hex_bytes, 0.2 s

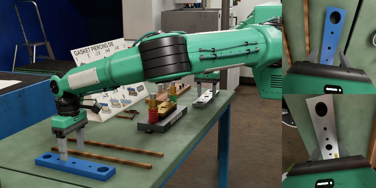R 301 493 1733, 1 100 0, -90 1 43, 58. L -217 456 1041, 1 100 1, -47 1 -88, 70. Base. Camera 513, -1 26 96, 100 3 0

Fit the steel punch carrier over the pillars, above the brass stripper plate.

8C18286B47EF7F86419168047FC7FB8008008005D4800800800
